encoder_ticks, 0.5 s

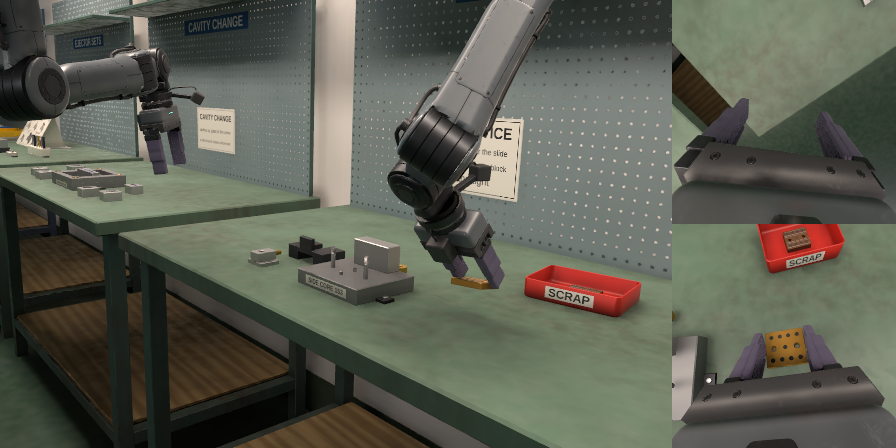R joints 2 67 -113 100 73 -47 -93, 97 -494 76, 50 -42 -76, -57 -82 7, 54. L joints -4 -5 -7 107 13 -96 87, 426 164 179, 11 -14 -98, -99 -6 -10, 94. Torso joints 650. Base. Camera -834 -458 336, 96 19 -20, 20 -98 2
2074,2815,760,3185,2874,1516,993,54,2001,1990,1966,3264,2193,950,3037,94,650,0,0,2048

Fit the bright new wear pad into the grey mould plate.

2223,2961,754,3359,2538,1842,671,44,2001,1990,1966,3264,2193,950,3037,94,650,0,0,2048
